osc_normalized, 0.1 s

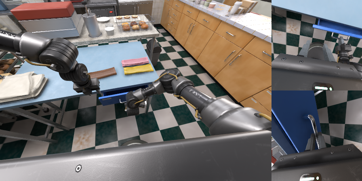R 504 8 743, 70 9 -71, -70 -9 -71, 12. L 454 210 970, 20 2 -98, 11 -99 0, 44. Base. Head -6 54. Camera 125 -6 1422, 58 -6 -81, -10 -100 0

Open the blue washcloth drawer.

[-0.016, -0.002, 0.000, 0.005, 0.007, 0.000, 0.99, 0.000, 0.000, 0.000, 0.000, 0.000, 0.000, 0.20, 0.000, 0.000, 0.000, 0.000, 0.000]
